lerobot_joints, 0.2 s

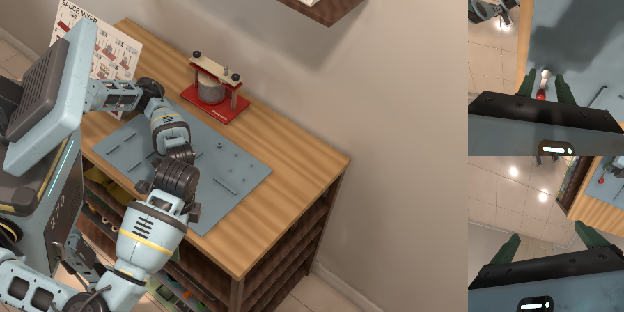R joints 110 25 -69 94 -77 114 -106, 418 -112 397, 0 1 -100, 0 100 1, 110. L joints 47 47 -57 122 59 -99 30, 338 222 43, -1 0 -100, 53 85 0, 39. Torso joints 515. Base. Camera 582 -729 1450, -6 63 -77, 99 15 5
{"right_j1.pos": 109.5, "right_j2.pos": 25.3, "right_j3.pos": -68.9, "right_j4.pos": 93.7, "right_j5.pos": -76.7, "right_j6.pos": 114.5, "right_j7.pos": -106.4, "right_grip.pos": 100, "left_j1.pos": 47.1, "left_j2.pos": 47.3, "left_j3.pos": -57.2, "left_j4.pos": 121.7, "left_j5.pos": 58.5, "left_j6.pos": -99.3, "left_j7.pos": 30.2, "left_grip.pos": 35, "t1.pos": 515.4, "forward.pos": 0.0, "left.pos": 0.0, "turn_left.pos": 0.0}

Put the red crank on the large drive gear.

{"right_j1.pos": 109.5, "right_j2.pos": 25.3, "right_j3.pos": -68.9, "right_j4.pos": 93.8, "right_j5.pos": -76.6, "right_j6.pos": 114.5, "right_j7.pos": -106.4, "right_grip.pos": 100, "left_j1.pos": 45.8, "left_j2.pos": 47.1, "left_j3.pos": -58.1, "left_j4.pos": 120.2, "left_j5.pos": 56.5, "left_j6.pos": -97.3, "left_j7.pos": 29.4, "left_grip.pos": 35, "t1.pos": 515.4, "forward.pos": 0.1, "left.pos": -0.1, "turn_left.pos": 0.0}
